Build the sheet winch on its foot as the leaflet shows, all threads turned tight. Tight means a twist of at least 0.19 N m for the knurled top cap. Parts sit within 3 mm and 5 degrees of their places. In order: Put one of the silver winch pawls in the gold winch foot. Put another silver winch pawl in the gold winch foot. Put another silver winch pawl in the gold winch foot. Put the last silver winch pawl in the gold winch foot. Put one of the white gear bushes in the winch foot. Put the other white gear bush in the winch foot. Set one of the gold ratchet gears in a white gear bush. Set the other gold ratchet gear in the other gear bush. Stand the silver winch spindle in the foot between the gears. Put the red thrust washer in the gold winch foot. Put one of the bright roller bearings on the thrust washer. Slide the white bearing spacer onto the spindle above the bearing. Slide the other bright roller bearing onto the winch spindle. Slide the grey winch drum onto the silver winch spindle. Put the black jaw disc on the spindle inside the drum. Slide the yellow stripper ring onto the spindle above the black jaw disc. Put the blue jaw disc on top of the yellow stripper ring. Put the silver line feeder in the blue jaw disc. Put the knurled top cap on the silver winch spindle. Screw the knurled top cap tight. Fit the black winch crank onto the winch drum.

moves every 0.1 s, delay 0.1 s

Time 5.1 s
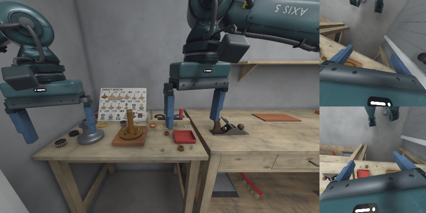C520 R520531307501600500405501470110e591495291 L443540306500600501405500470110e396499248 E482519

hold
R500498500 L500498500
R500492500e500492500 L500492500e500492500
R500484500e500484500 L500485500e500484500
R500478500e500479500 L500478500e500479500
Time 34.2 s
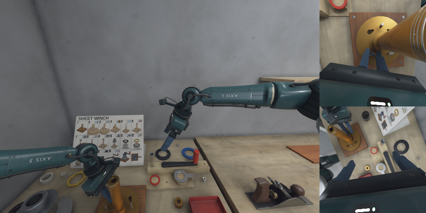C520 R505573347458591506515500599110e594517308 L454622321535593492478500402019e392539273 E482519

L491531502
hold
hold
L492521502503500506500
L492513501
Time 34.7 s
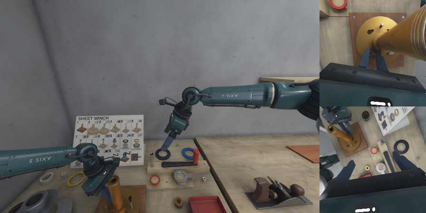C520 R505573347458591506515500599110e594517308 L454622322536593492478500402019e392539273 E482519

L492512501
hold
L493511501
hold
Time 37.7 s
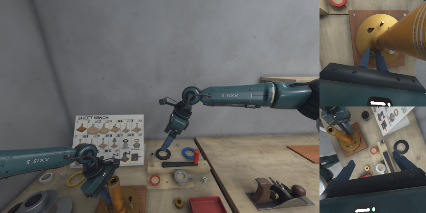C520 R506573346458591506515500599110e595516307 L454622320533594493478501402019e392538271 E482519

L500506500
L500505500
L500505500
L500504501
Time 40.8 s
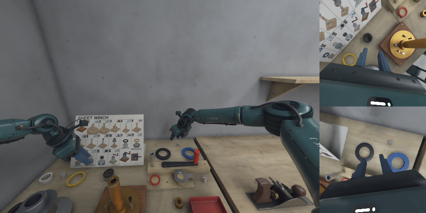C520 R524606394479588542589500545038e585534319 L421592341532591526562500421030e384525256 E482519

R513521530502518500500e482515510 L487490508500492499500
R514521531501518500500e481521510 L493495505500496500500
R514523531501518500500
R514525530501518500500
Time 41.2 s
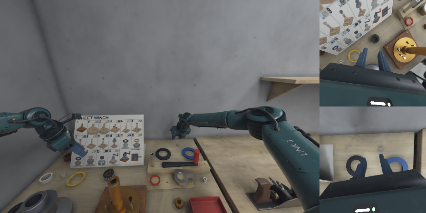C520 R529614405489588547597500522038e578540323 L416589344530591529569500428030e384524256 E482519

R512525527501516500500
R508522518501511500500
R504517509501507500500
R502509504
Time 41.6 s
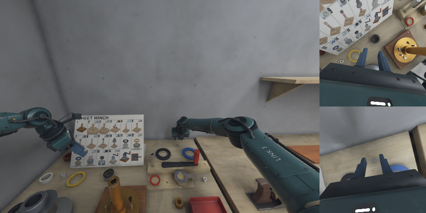C520 R534626416501587549600500498038e566552326 L416589344530591529569500428030e384524256 E482519

R500503501
hold
hold
R500495499501502500500
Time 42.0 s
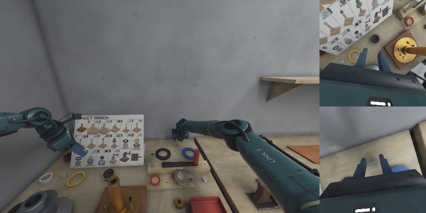C520 R534628417501587550600500497038e565552326 L416589344530591529569500428030e384524256 E482519

R500492497501504500500
R501497497500504500500
R501505499499503500500
R500507500
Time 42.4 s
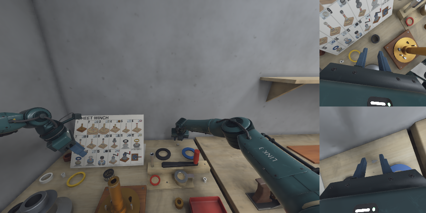C520 R534626416504586550600500492038e565551327 L416589344530591529569500428030e384524256 E482519

hold
hold
hold
R500507499500499500500
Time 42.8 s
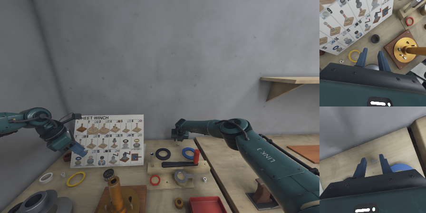C520 R534627416504587550600500491038e565551326 L416589344530591529569500428030e384524256 E482519

R500514499500498500500
R500516499
R499513500501499500500
R500508500
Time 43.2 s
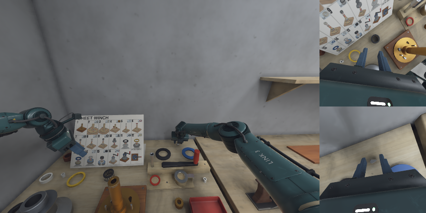C520 R534633415503587550600500493038e564554326 L416589344530591529569500428030e384524256 E482519

R500503500
hold
R500500500500500500462
hold
hold
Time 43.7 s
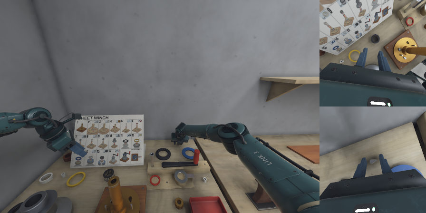C520 R534634415503586550600500494027e564555326 L416589344530591529569500428030e384524256 E482519

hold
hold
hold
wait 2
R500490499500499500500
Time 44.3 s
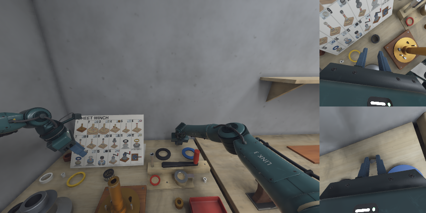C520 R534634415503586550600500494020e564555326 L416589344530591529569500428030e384524256 E482519

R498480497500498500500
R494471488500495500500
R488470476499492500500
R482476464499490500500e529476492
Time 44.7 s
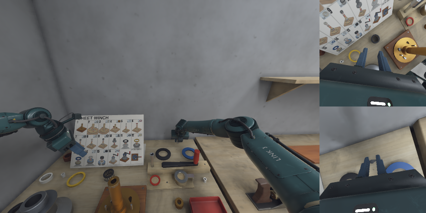C520 R531623410499586550600500501020e571546325 L416589344530591529569500428030e384524256 E482519

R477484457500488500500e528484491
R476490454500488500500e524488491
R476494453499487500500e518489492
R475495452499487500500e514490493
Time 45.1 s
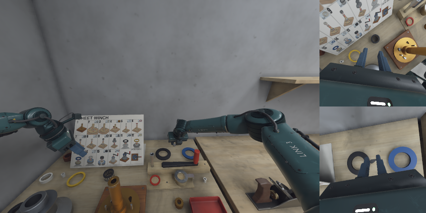C520 R523618394492586550599500516020e580541322 L416589344530591529569500428030e384524256 E482519

R475496452500486500500e511491494
R475495452500486500500
R475495452499486500500
R476495452499486500500
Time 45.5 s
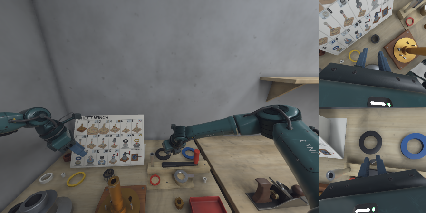C520 R512616373482586547593500536020e585537319 L416589344530591529569500428030e384524256 E482519

R476495453500485500500
R475495453500485500500e498494500
R476495453500486500500e492494502
R476495452500486500500e490495503
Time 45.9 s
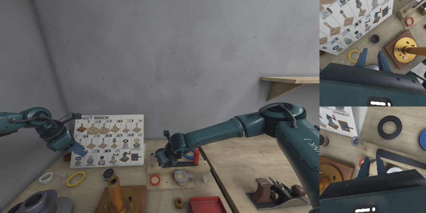C520 R501613350471586542582500558020e585534319 L416589344530591529569500428030e384524256 E482519

R476495452500486500500e489495504
R476495452499486500500e485496505
R476495453499486500500e481495505
R476495453500487500500e479495507
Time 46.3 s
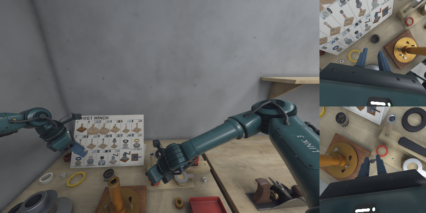C520 R491611331464586535570500571020e581533320 L416589344530591529569500428030e384524256 E482519

R476495453500487500500e473496507
R473497454500487500500e467498508
R471502459500488500500e462501508
R469512475500489500500e462508507
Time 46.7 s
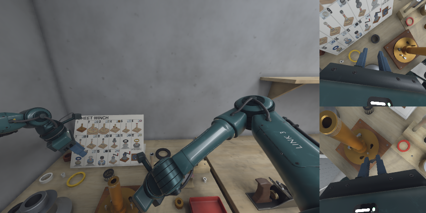C520 R480609311458586528555500584020e569531324 L416589344530591529569500428030e384524256 E482519

R471521492499491500500
R481523501499494500500 L500500500
R492519503500497500500
R499510501
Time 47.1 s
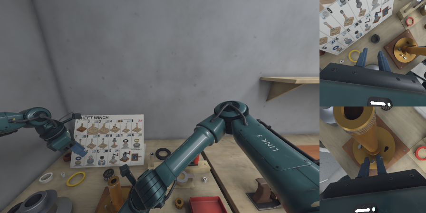C520 R470617307455587522545500589020e556536326 L416589344530591529569500428030e384524256 E482519

R500503500500499501500
hold
R501500501500500500500
hold
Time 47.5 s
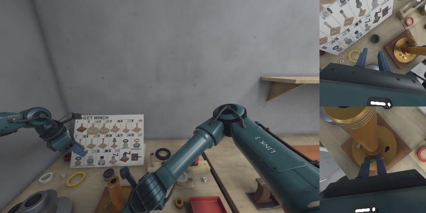C520 R470619307454586522544500590020e556539326 L416589344530591529569500428030e384524256 E482519

hold
R499504498500504500500
R499508497500508500500
R499509497500507500500
R499508498500504500500e493504501
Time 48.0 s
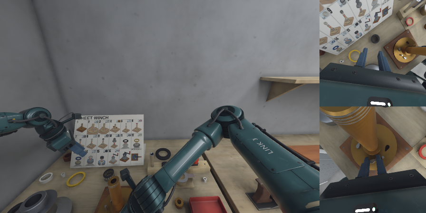C520 R470621307456586525549500587020e554541327 L416589344530591529569500428030e384524256 E482519

R500506499500502500500e495504500
R500505500e498505500
R500505500e498503500
R500505500e498502500
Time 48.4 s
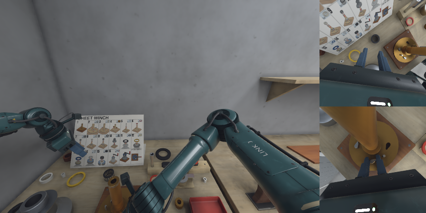C520 R470624306457586526553500585020e552543327 L416589344530591529569500428030e384524256 E482519

R500504500e499503500
hold
hold
hold
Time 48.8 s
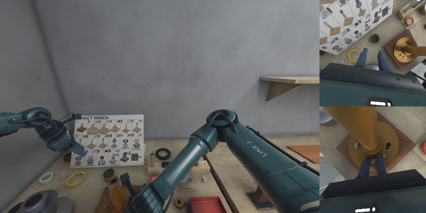C520 R469624306456586527552500585020e552544327 L416589344530591529569500428030e384524256 E482519

R501498500
R501491500
R500486500
R500485500
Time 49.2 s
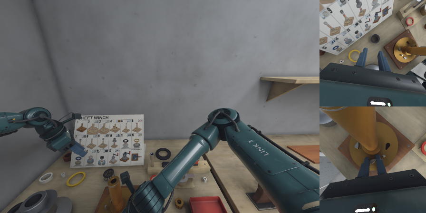C520 R470621306457586526553500585020e553541327 L416589344530591529569500428030e384524256 E482519

R500491500
hold
hold
R500506500
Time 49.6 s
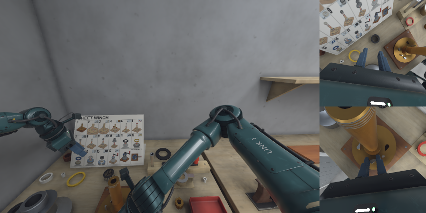C520 R470618306457586526552500585020e553540327 L416589344530591529569500428030e384524256 E482519

R500511500501501500500
R500511500e496507501
R499508500e497502501
R499505500
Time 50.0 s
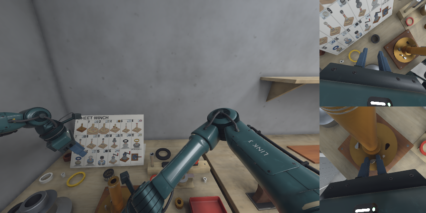C520 R470622306457586528553499585020e552542327 L416589344530591529569500428030e384524256 E482519

R500504500
R500505500
R500505500
hold
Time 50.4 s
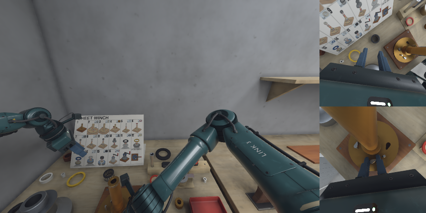C520 R469624306457586528553499585020e551544327 L416589344530591529569500428030e384524256 E482519

R500504500499500500500
hold
hold
R500497500
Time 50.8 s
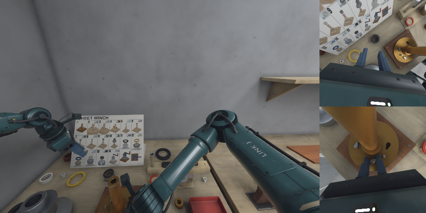C520 R469624306456586528553500585020e551544327 L416589344530591529569500428030e384524256 E482519

R500490500
R500484500
R500484499
R500491500
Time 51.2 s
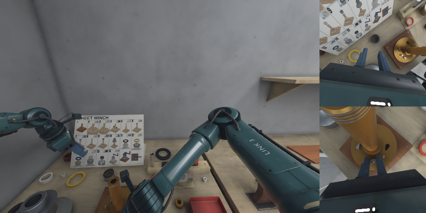C520 R469619306457586527553500585020e553540327 L416589344530591529569500428030e384524256 E482519

hold
R500500500
hold
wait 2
R500506500e497500500
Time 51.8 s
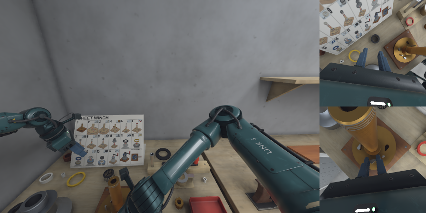C520 R469618306457586527553500585020e553540327 L416589344530591529569500428030e384524256 E482519

R500512500e497505501
R500512500
R500509500
R500506500
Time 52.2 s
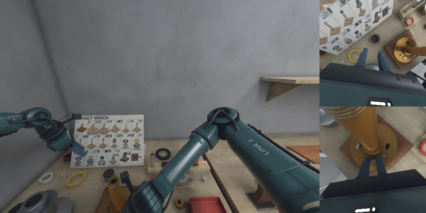C520 R470622306457586527553500585020e552543327 L416589344530591529569500428030e384524256 E482519

R500505500
R500505500
R500505500
hold
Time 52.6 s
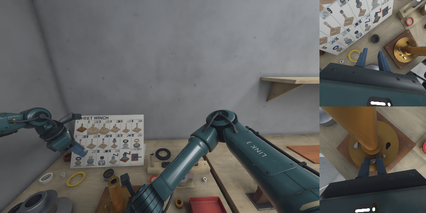C520 R469624306457586527553500585020e551544327 L416589344530591529569500428030e384524256 E482519

hold
R501497500
R501489500
R500483500
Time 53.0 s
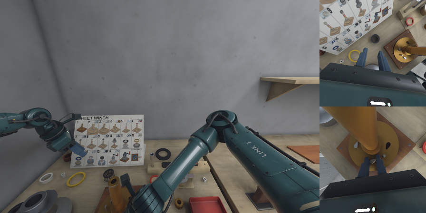C520 R470623306457586527553500585020e552543327 L416589344530591529569500428030e384524256 E482519

R500483499e503485499
R500490500e501489499
hold
hold
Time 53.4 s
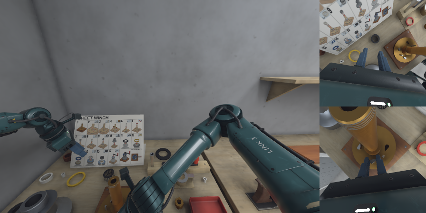C520 R470618306457586527553500585020e553539327 L416589344530591529569500428030e384524256 E482519

hold
R500505500500499500500
R500511500
R500511500
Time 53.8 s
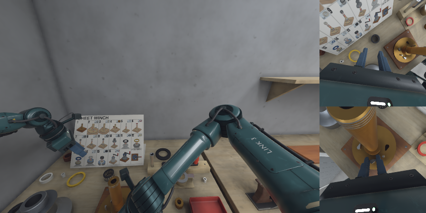C520 R470619306457586527553500585020e553539327 L416589344530591529569500428030e384524256 E482519

R500509500
R500506500
R500505500
R500504500
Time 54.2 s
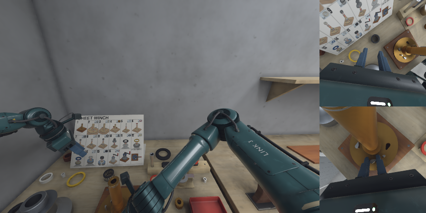C520 R470623306457586527553500585020e552543327 L416589344530591529569500428030e384524256 E482519

R500504500
R500503500
hold
hold
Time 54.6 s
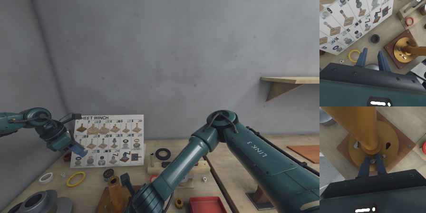C520 R470624306457586527553500585020e552544327 L416589344530591529569500428030e384524256 E482519

R500500500500500500511
hold
hold
hold
hold
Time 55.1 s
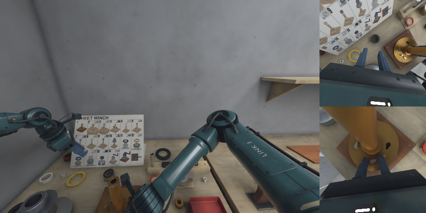C520 R470624306457586527553500585031e552544327 L416589344530591529569500428030e384524256 E482519

hold
R502493499
R505485497500499500500e506486499
R512483495500494501500e515482497
R519485494500488501500e528482496
